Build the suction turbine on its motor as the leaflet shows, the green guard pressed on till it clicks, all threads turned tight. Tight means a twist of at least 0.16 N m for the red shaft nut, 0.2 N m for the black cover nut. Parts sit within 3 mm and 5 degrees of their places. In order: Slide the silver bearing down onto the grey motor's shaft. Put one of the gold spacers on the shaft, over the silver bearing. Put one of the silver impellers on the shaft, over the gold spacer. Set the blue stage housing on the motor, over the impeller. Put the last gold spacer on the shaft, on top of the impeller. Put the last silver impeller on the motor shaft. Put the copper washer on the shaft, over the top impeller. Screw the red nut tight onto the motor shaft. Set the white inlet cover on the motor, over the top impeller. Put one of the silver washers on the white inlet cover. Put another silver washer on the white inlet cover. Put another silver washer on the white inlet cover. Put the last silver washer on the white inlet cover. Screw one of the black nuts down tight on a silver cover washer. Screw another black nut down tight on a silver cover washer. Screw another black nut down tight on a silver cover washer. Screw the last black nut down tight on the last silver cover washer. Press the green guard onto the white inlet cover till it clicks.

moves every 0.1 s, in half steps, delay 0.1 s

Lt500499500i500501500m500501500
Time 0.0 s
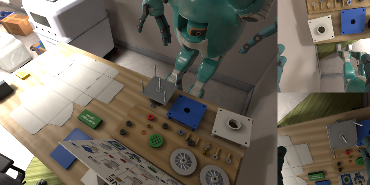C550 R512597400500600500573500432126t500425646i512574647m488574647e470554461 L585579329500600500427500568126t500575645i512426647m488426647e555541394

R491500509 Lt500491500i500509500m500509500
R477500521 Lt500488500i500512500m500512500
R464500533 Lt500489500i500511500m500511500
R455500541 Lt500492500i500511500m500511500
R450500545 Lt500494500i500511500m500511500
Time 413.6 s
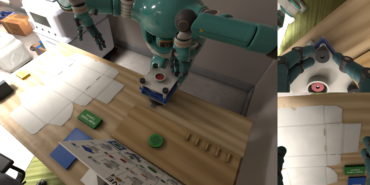C550 R438615421500600499583499444126t500425646i512574647m488574647e403591479 L537633378501600501538501407030t500524645i512477647m488477646e607585355

L500500502502392500500e505492503
L500500502500390500500
L500500502500390500500
L500500502500390500500e505490503
L500500502500390500500
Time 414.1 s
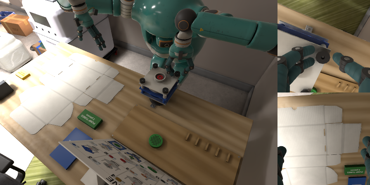C550 R438615421500600499583499444126t500425646i512574647m488574647e403591479 L537633379501600502599499486030t500524645i512477647m488477646e607583355

L500500502500392500500
L498500502500392502500
L498500502500390502500e501488506
L498500500500390500500
L498500500500392500500
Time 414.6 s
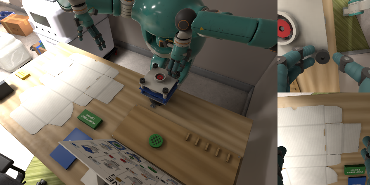C550 R438615421500600499583499444126t500425646i512574647m488574647e403591479 L537633379501600501562499578030t500524645i512477647m488477646e608581356

L498500500500390500500
L498500500500390500500
L498500500500392500500e501488504
L498500498500392500500t500496500i500504500m500503500
L498498498500390500500i500505500m500504500
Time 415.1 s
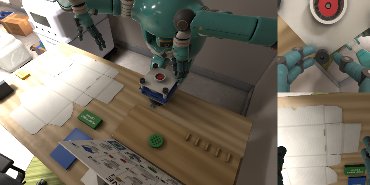C550 R438615421500600499583499444126t500425646i512574647m488574647e403591479 L537633379501600501464499593030t500524645i512477647m488477646e607579357

L498500498500398500500t500496500i500505500
L500500498500438500500t500496500i500505500m500504500
L500500500500478500500t500496500i500505500m500504500
Lt500496500i500501500m500504500
Lt500501500i500501499m500499500
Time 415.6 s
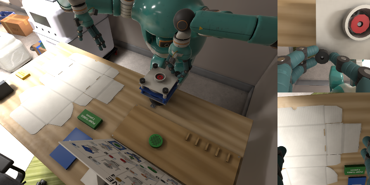C550 R438615421500600499583499444126t500425646i512574647m488574647e403591479 L536633379501600502418500557018t500518645i512483647m488482646e607578357

L500500500500508500500t500493497i500507497m500505498
L500500502500546500500t500487494i500513495m500510496
L500500502500588500500t500488495i500511496m500509497e502500500
L502500502500606500500t500488495i500511496m500510497
L502498502500610500500
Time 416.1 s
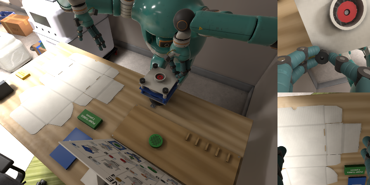C550 R438615421500600499583499444126t500425646i512574647m488574647e403591479 L536633379501600501451499587014t500516644i512485646m488483646e607578357

L502500500500610500500
L502500500500610500500i500510497
L502498500500610500500e504504499
L502500498500610500500
L502500498500610500500
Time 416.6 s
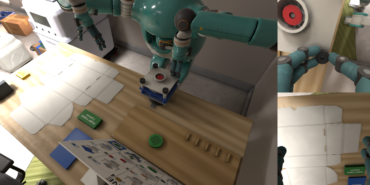C550 R438615421500600499583499444126t500425646i512574647m488574647e403591479 L537633379501600501551498586014t500516644i512486646m488484646e607580356

L502500498500610500500t500486494i500510496
L501500496500610500500t500484493i500512495m500511496e502504500
L501498496500610500500t500482492i500513494m500512495
L499500496500610500500t500481491i500514494m500513495
L499500496500610500500
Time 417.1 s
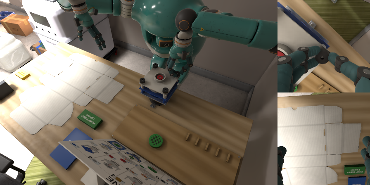C550 R438615421500600499583499444126t500425646i512574647m488574647e403591479 L538633379501600502600499499013t500516644i512486646m488484646e608582356

L497498496500610500500e496502499
L497498496498610500500
L497498496498610500500
L495500497500610500500
L495500497500610500500
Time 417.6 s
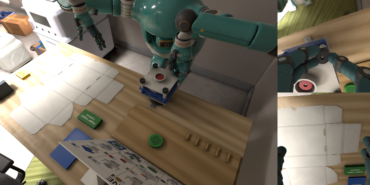C550 R438615421500600499583499444126t500425646i512574647m488574647e403591479 L538633378501600501550501413013t500515644i512486646m488484646e608584355

L496498499500610500500e491508495
L494498499500610500500
L494498499500610500500e493506495
L494498501498610500500
L496500503498610500500
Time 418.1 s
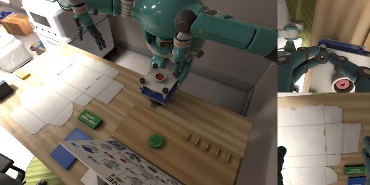C550 R438615421500600499583499444126t500425646i512574647m488574647e403591479 L537633378501600502450502414013t500515644i512486646m488484646e606587354

L496498503500610500500
L496498503500610500500t500487494i500511496m500510496e497506496
L496500503500610500500t500495499i500504499m500504499
L498498502500602500500t500501500i500499500m500499500
L498498502500560500500t500502500i500498500m500498500
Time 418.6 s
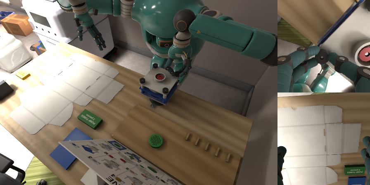C550 R438615421500600499583499444126t500425646i512574647m488574647e403591479 L536633379501600501400501499015t500516645i512485646m488483646e604590352

L498500502500510500500t500503500i500497500m500497500
L500500500500456500500t500504500i500497500m500497500
L500500498500412500500t500505500i500495499m500496500e509484505
L502500498500394502500t500504500i500494499
L502500498500390500500t500503501i500496500
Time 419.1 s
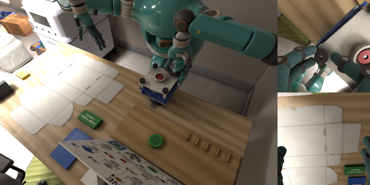C550 R438615421500600499583499444126t500425646i512574647m488574647e403591479 L536633378501600501404501472025t500521645i512479646m488478646e604589352

L502502498502390500500i500498501
L502500498500390500500
L504500499500390500500t500501500i500501500e507486507
L502500500500392500500
L502500500500392500500
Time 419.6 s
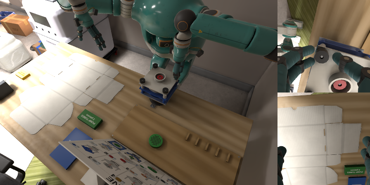C550 R438615421500600499583499444126t500425646i512574647m488574647e403591479 L537633378501600501476502403030t500524646i512476647m488477646e606587354

L502500500500390500500
L502500502500390500500e507488505
L502500502500390500500
L502498502500392500500
L500500502500392502500
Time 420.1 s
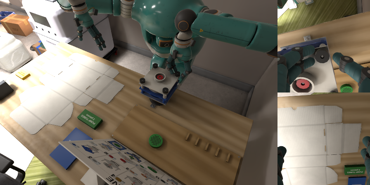C550 R438615421500600499583499444126t500425646i512574647m488574647e403591479 L537633378501600501572500430030t500524645i512477646m488477646e607584355

L500500502500390502500e507488507
L500500502500390500500
L500500502500390500500
L498500502500390500500
L498500502500392500500
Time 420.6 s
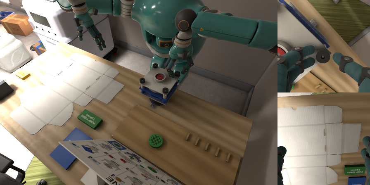C550 R438615421500600499583499444126t500425646i512574647m488574647e403591479 L537633379501600501596499527030t500524645i512477646m488477646e608582356

L498500502500392500500e503488504
L498500502500390502500
L498500502500390502500
L498500500500390500500
L498500500500390500500
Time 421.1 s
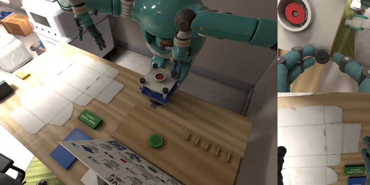C550 R438615421500600499583499444126t500425646i512574647m488574647e403591479 L537633379501600501526499597030t500524645i512477646m488477646e608580357

L498500500500392500500e501488504
L498500498500392500500t500496500i500504500m500503500
L498498498500390500500t500495500i500505500m500504500
L498500498500398502500t500495500m500504500
L500500498500436502500t500495500i500505500m500504500
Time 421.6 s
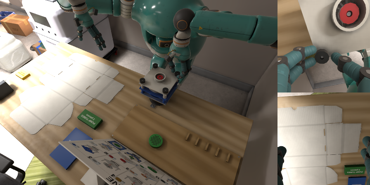C550 R438615421500600499583499444126t500425646i512574647m488574647e403591479 L536633379501600501430500572023t500520645i512480646m488480646e607578357

L500500500500478500500t500495500i500505500m500504500
L500500500t500495500i500505500m500505500
Lt500496498i500503499m500503499
L500500500500508500500t500488494i500509496m500509496
L500500502500544500500t500478489i500517493m500517493
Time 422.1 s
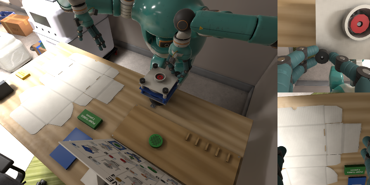C550 R438615421500600499583499444126t500425646i512574647m488574647e403591479 L536633379501600501419500558017t500517646i512483647m488482647e607578357

L500500502500584500500t500473485i500521490m500522490e500500500
L502500502500602500500m500521491
L504498501500604500500t500473485m500522490
L504498501500604500500t500474486i500518492m500523490
L504498499500604500500
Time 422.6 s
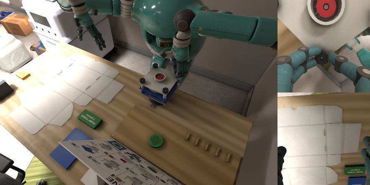C550 R437615421500600499583499444126t500425646i512574647m488574647e403591479 L536633380501600502487498599012t500515644i512487645m488483646e607579357

L506498497500604500500e500502502
L506498497500604500500
L503498495498604500500
L503498495498606500500
L503498494500604500500i500516493
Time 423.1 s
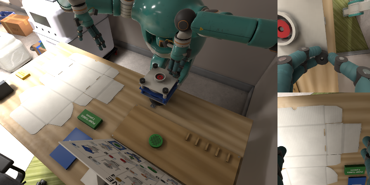C550 R438615421500600499583499444126t500425646i512574647m488574647e403591479 L537633380501600502576498565012t500515644i512488645m488483646e608581356

L501498494500604500500e502504500
L501498492498604500500
L499498492498604500500
L497498492500604500500
L495498493500604500500e497506496
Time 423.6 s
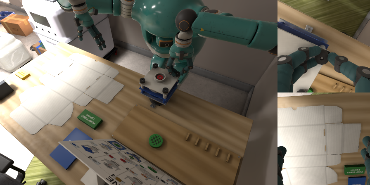C550 R438615421500600499583499444126t500425646i512574647m488574647e403591479 L538633379501600502596499472012t500515644i512487645m488483646e608583356

L495498495498606500500e498500498
L493498495498606500500
L494498497500604500500
L494498497500604502500
L496498499500604500500t500476488m500518492
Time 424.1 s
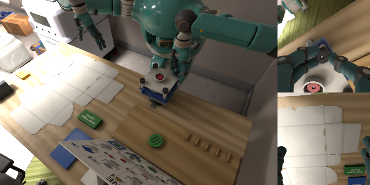C550 R438615421500600499583499444126t500425646i512574647m488574647e403591479 L537633378501600502529501404012t500515644i512485646m488485646e607585355

L496498501500604500500t500475487i500520492m500518492e491506495
L496498501500606500500t500474486i500521490m500519491
L498498500498600500500i500522490
L500498500498562500500
L500498500500522500500
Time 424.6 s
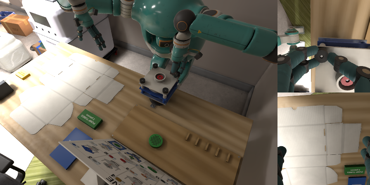C550 R438615421500600499583499444126t500425646i512574647m488574647e403591479 L536633378501600501441502419012t500514644i512483646m488486645e605588353

hold
hold
L502498500500540500500i500524489
L500498500500574500500e502500500
L500498500500554500500
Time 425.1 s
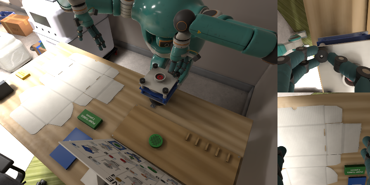C550 R438615421500600499583499444126t500425646i512574647m488574647e403591479 L536633378501600502424502435012t500514644i512483646m488486645e605588353

L502498500498520500500
hold
L502498498500504500500i500525489m500517492
hold
hold
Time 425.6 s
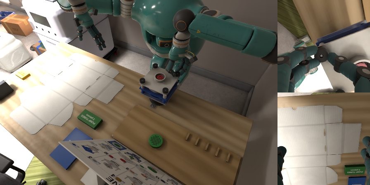C550 R437615421500600499583499444126t500425646i512574647m488574647e403591479 L536633379501600501415502448012t500514644i512482647m488487645e604588353

L502498498500530500500
L502498498500554500500
L503498495500540500500t500475487i500527488m500515493
Lt500476487i500528487m500512494
L503498492498504500500
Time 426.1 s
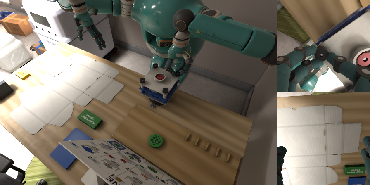C550 R437615422500600499583499444126t500425646i512574647m488574647e403591479 L536633380501600502404502471010t500513644i512481647m488491644e604589353

hold
Lt500482491i500522491m500508496
Lt500494498i500508498m500503499
Lt500501500i500499500m500499500
Lt500502500i500498500m500498500
Lt500503500i500497500m500497500
Lt500504500i500497500m500496500
Lt500509500i500493499m500486500
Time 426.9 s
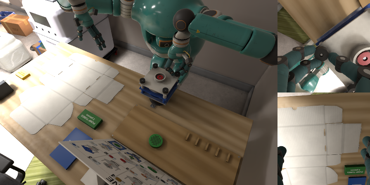C550 R437615421500600499583499444126t500425646i512574647m488574647e403591479 L536633380501600502404501472016t500517645i512478647m488489645e604589352

Lt500508501i500496500m500483501
L503500494t500506501i500499500m500482501
Lm500493501
Lt500502500m500500501
Lm500503501
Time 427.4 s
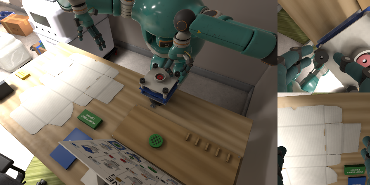C550 R438615421500600499583499444126t500425646i512574647m488574647e403591479 L536633378501600501404501472036t500525645i512474647m488471646e604589353

Lm500503500
hold
hold
L500482500500498500500t500509500i500492500m500492500
L497466494500496500500t500517500i500483500m500484500
L485464466500490500500t500516500i500484500m500484500
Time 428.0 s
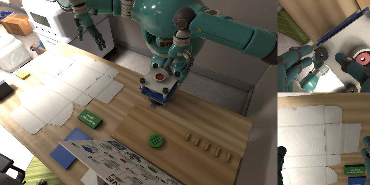C550 R438615421500600499583499444126t500425646i512574647m488574647e403591479 L536631378501600501404501471043t500531645i512471647m488470647e604589353

L473474435500484500500m500490500
L464486414500480500500
L461496407500476500500e477504491
L460500405500474500500
L460502403498472500500
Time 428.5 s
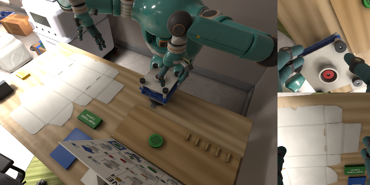C550 R438615421500600499583499444126t500425646i512574647m488574647e403591479 L527626358501600502411502455069t500544645i512458647m488458647e599589351

L458510405498470500500
L461520407498470500500
L464540416498470500500
L467562426498470500500
L472576433498472500500e475528493
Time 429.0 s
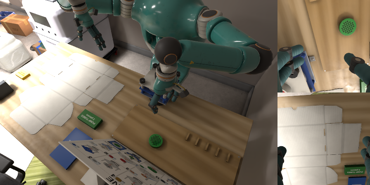C550 R438615421500600499583499444126t500425646i512574647m488574647e403591479 L517633334501600502427502432069t500544645i512457647m488458647e587593348

L475582439498474500500e475526495
L476582443498478500500
L477576449498482502500
L483562462498488502500
L488538473498494500500
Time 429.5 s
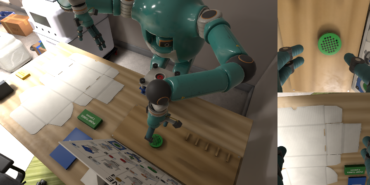C550 R438615421500600499583499444126t500425646i512574647m488574647e403590479 L510654318501600502443502418069t500544645i512457647m488458647e579602346

L494518487
hold
hold
hold
L500514500
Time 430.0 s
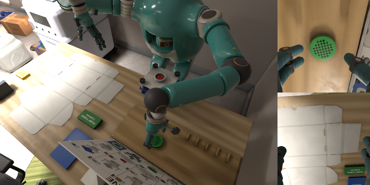C550 R438615421500600499583499444126t500425646i512574647m488574647e403590479 L509658316501600502444502417069t500544645i512457647m488458647e576605346

L500526500500498500500
L500530500
L500526500
L500520500
L500514500t500496500i500504500m500504500
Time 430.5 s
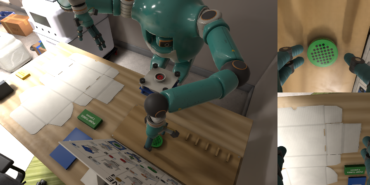C550 R438615421500600499583499444126t500425646i512574647m488574647e403591479 L509664316501600502445502416069t500544645i512457647m488458647e576607346

L500508500t500495500i500505500m500505500
L500506500t500495500m500505500
Lt500495500i500505500m500505500
Lt500495500i500505500m500505500
Lt500495500i500505500m500505500
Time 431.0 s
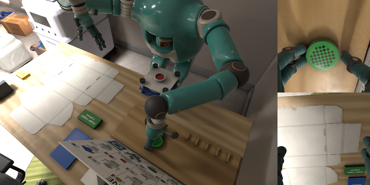C550 R438615421500600499583499444126t500425646i512574647m488574647e403591479 L509666316501600502445502416057t500538645i512463647m488464647e576609346

Lt500495500i500505500m500505500
Lt500501500i500501500m500505500
Lt500496499i500503499m500503499
Lt500490498i500507498m500506498
Lt500484497i500510498m500509498
L500498500t500486497
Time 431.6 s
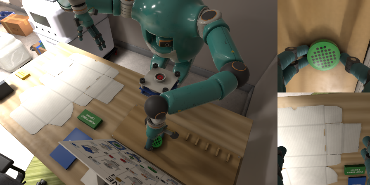C550 R438615421500600499583499444126t500425646i512574647m488574647e403591479 L509666316501600501445502416050t500535645i512467646m488467646e576609346

L500488500t500486497i500510498m500510498
L500474502
L502456514
L504440528
L506428544e520464501
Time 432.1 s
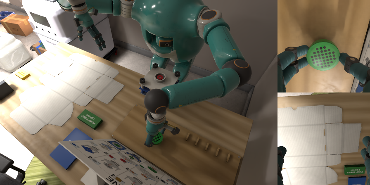C550 R438615421500600499583499444126t500425646i512574647m488574647e403591479 L509659318501600501445501416049t500534645i512467646m488467646e577606346

L508420553e523458503
L508420557
L506420560
L509426563
L509430567e515458508
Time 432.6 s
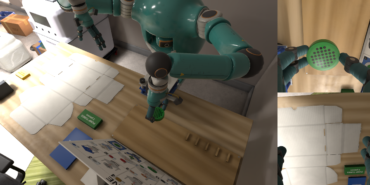C550 R438615421500600499583499444126t500425646i512574647m488574647e403591479 L511637333500600501445501417049t500534645i512467646m488467646e582596347

L511446577e518454510
L512462587e513466508
L511480593e509482505
L512492597e510490503
L513500595e505488503
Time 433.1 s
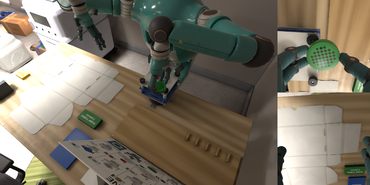C550 R438615421500600499583499444126t500425646i512574647m488574647e403591479 L515626356501600501445501417049t500534645i512467646m488467646e586587349

L512502587
L507502566
L504502542
L503502522
hold
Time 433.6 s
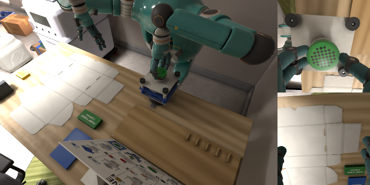C550 R438615421500600499583499444126t500425646i512574647m488574647e403591479 L517626374501600501445502416049t500534645i512467646m488467646e585585349

hold
hold
L500506498
L500510500
L500514500
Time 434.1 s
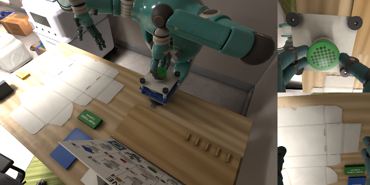C550 R438615421500600499583499444126t500425646i512574647m488574647e403591479 L517627375501600502445502417049t500534645i512467646m488467646e585585349

L500518500
L500514500
L500510500
L500510500
L500510500
